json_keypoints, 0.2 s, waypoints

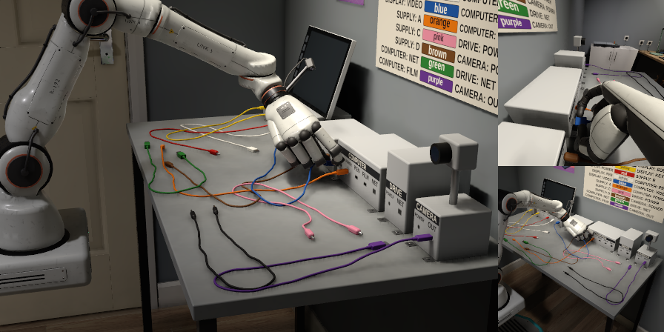R 731 -86 833, 51 -14 -85, -16 -98 7, 2, tips 19 50 152, 35 82 157, 9 65 89, -14 62 79, -32 60 72. Base. Camera 186 -1503 1327, 23 92 -31, 97 -24 -1
{"arm": {"points": [669.9, -69.1, 935.0, 733.2, -75.1, 832.6, 729.7, -96.8, 834.1], "thumb": [19.1, 50.2, 152.3], "index": [35.2, 82.4, 156.7], "middle": [9.3, 64.5, 89.0], "ring": [-14.3, 61.8, 79.4], "little": [-31.6, 59.7, 71.9]}, "base": [0.0, 0.0, 0.000]}

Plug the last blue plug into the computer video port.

{"arm": {"points": [674.6, -68.7, 935.4, 737.6, -75.6, 833.0, 734.5, -95.3, 834.4], "thumb": [26.0, 69.1, 143.6], "index": [29.7, 63.7, 145.6], "middle": [9.4, 64.5, 89.1], "ring": [-14.4, 61.9, 79.2], "little": [-31.0, 59.7, 72.0]}, "base": [0.1, 0.0, 0.000]}
